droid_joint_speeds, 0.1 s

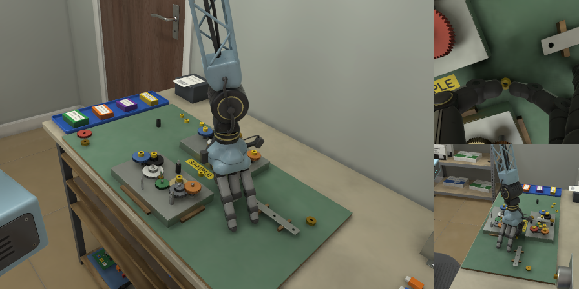R joints -2 49 -13 118 43 11 75, 635 -108 26, 9 -5 -99, -54 -84 -1, 8, tips 0 -18 158, 30 107 170, 0 13 160, -30 112 167. Torso joints 556. Camera 47 -420 596, 72 44 -54, 57 -82 10

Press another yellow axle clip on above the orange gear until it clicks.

[-0.14, -0.22, -0.09, 0.21, -0.01, 0.03, 0.05, 1.00, 0.000, 0.000, 0.000, 0.000, -0.012, 0.004, 0.000, 0.000, 0.000, 0.000, -0.026, 0.018, 0.001]
